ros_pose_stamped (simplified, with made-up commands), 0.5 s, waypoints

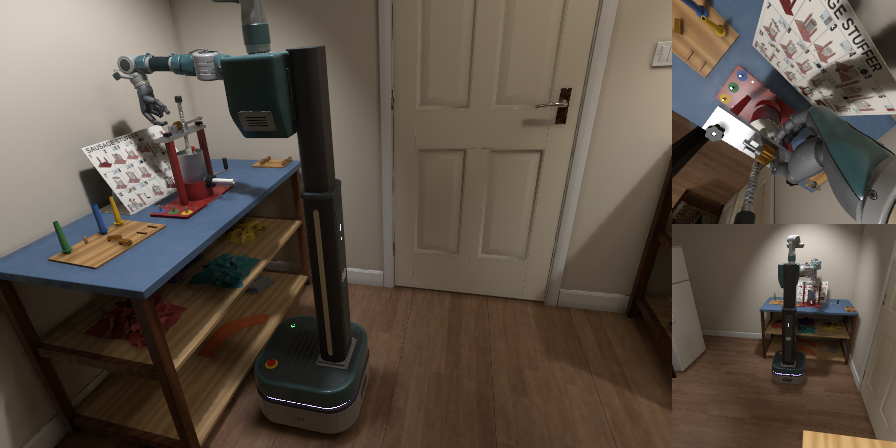R 608 -229 1099, -82 -3 -57, 57 1 -82, 34, tips 15 22 125, 24 71 125, 7 71 125, -10 41 61, -21 40 55. Base. Camera -495 1119 1349, 28 -86 -43, -96 -27 -7
pose: {position: {x: 0.6082, y: -0.2289, z: 1.0990}, orientation: {x: -0.618, y: -0.633, z: 0.337, w: 0.323}}
gripper: {position: 0.0340}
thumb: {thumb_x: 0.0154, thumb_y: 0.0220, thumb_z: 0.1246}
index: {index_x: 0.0240, index_y: 0.0709, index_z: 0.1252}
middle: {middle_x: 0.0066, middle_y: 0.0712, middle_z: 0.1253}
ring: {ring_x: -0.0097, ring_y: 0.0407, ring_z: 0.0612}
little: {little_x: -0.0213, little_y: 0.0396, little_z: 0.0554}
base: {forward: 0.0000, left: 0.0000, turn_left: 0.000}

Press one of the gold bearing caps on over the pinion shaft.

pose: {position: {x: 0.6094, y: -0.2299, z: 1.1006}, orientation: {x: -0.618, y: -0.634, z: 0.337, w: 0.321}}
gripper: {position: 0.0331}
thumb: {thumb_x: 0.0152, thumb_y: 0.0229, thumb_z: 0.1247}
index: {index_x: 0.0235, index_y: 0.0707, index_z: 0.1252}
middle: {middle_x: 0.0070, middle_y: 0.0708, middle_z: 0.1249}
ring: {ring_x: -0.0097, ring_y: 0.0404, ring_z: 0.0652}
little: {little_x: -0.0217, little_y: 0.0398, little_z: 0.0592}
base: {forward: -0.0001, left: 0.0000, turn_left: 0.000}
